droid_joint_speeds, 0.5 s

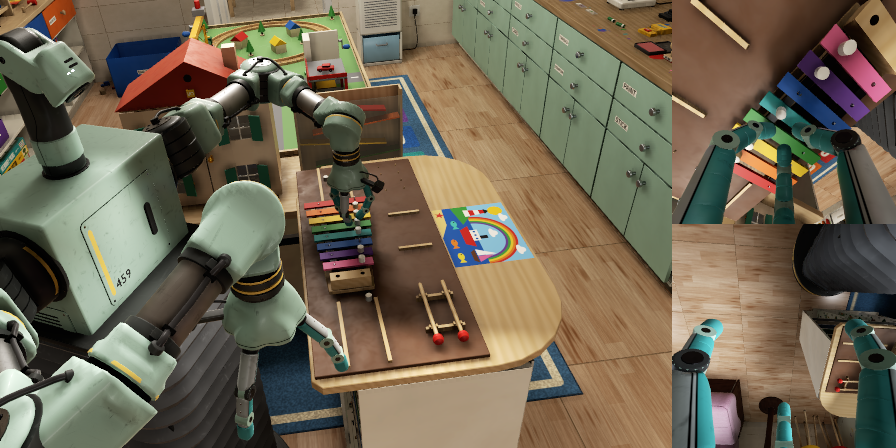R joints 104 35 -77 111 -120 133 120, 427 -148 299, 0 0 -100, 0 100 0, 142, tips 0 -82 147, 71 41 147, -71 41 147. L joints 110 95 -117 126 -128 102 -84, 294 466 93, 0 0 -100, 11 -99 0, 22, tips 0 19 146, 16 -10 146, -17 -9 147. Torso joints 334. Base. Camera 701 -541 863, -33 74 -59, 93 35 -7

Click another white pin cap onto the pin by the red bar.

[-0.01, 0.00, 0.00, 0.00, 0.00, 0.00, 0.00, 0.00, 0.000, 0.000, 0.000, 0.000, 0.000, 0.000, 0.000, 0.000, 0.000, 0.08, 0.49, 0.18, -0.40, -0.23, 0.32, 0.19, 0.84, 0.000, 0.000, 0.000, 0.000, 0.000, 0.000, 0.000, 0.000, 0.000, 0.002, 0.000, 0.000, 0.000]
